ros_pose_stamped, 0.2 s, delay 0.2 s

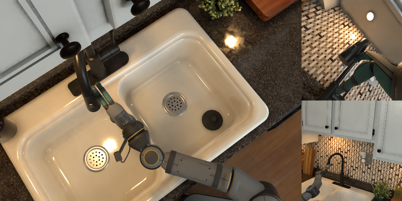R 599 -428 1178, 62 -58 -53, 39 -36 85, 81, tips 13 -10 103, 19 89 104, 3 90 105. Camera 426 -213 2038, 4 -26 -96, -99 -17 0
pose: {position: {x: 0.5990, y: -0.4285, z: 1.1778}, orientation: {x: 0.803, y: 0.347, z: 0.191, w: 0.446}}
gripper: {position: 0.0806}
thumb: {thumb_x: 0.0127, thumb_y: -0.0104, thumb_z: 0.1033}
index: {index_x: 0.0187, index_y: 0.0893, index_z: 0.1042}
middle: {middle_x: 0.0034, middle_y: 0.0896, middle_z: 0.1053}

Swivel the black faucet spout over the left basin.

pose: {position: {x: 0.6277, y: -0.4201, z: 1.1773}, orientation: {x: 0.803, y: 0.347, z: 0.190, w: 0.446}}
thumb: {thumb_x: 0.0126, thumb_y: -0.0103, thumb_z: 0.1033}
index: {index_x: 0.0177, index_y: 0.0894, index_z: 0.1041}
